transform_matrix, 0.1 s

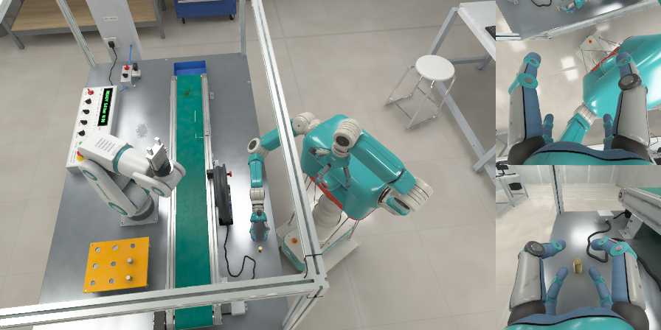R 504 -29 83, 54 80 -27, 48 -56 -68, 53, tips 0 -33 123, 33 0 123, 0 33 123, -33 0 123. L 274 77 597, 0 0 -100, 0 -100 0, 126, tips 0 73 123, 73 0 123, 0 -73 123, -73 0 123. Camera 885 398 1596, -32 -44 -84, -80 60 -1
right matrix: 0.688 0.481 0.544 0.504 -0.241 -0.555 0.796 -0.029 0.685 -0.679 -0.266 0.083; gripper: 0.053; thumb: 0.000 -0.033 0.123; index: 0.033 0.000 0.123; middle: 0.000 0.033 0.123; ring: -0.033 0.000 0.123
left matrix: 1.000 -0.001 -0.001 0.274 -0.001 -1.000 0.000 0.077 -0.001 0.000 -1.000 0.597; gripper: 0.126; thumb: 0.000 0.073 0.123; index: 0.073 0.000 0.123; middle: 0.000 -0.073 0.123; ring: -0.073 0.000 0.123

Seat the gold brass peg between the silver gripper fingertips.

right matrix: 0.689 0.479 0.543 0.506 -0.242 -0.555 0.796 -0.026 0.683 -0.680 -0.266 0.076; index: 0.033 0.000 0.124; middle: 0.000 0.033 0.124; ring: -0.033 0.000 0.124
left matrix: 1.000 -0.001 0.000 0.274 -0.001 -1.000 -0.001 0.077 0.000 0.001 -1.000 0.597
